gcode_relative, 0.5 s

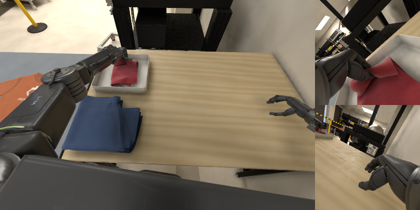R 485 -447 102, 26 44 -86, 91 20 37, 37, tips 13 15 105, 17 64 106, 4 64 106, -11 64 102, -23 66 92. L 759 296 58, 28 3 -96, -95 -9 -28, 3, tips 10 -27 105, 19 -42 106, 3 -44 108, -11 -40 103, -23 -39 92. Base. Head 8 58. Camera 122 9 601, 52 7 -85, 14 -99 0

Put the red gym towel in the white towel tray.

T1 G91 G1 X0.1 Y0.5 Z0.1 A0.0 B0.0 C0.0 S37.0
T2 G91 G1 X-20.7 Y43.4 Z0.2 A0.1 B-0.3 C3.4 S0.0
M100 (base) 1.1 1.2 -3.2
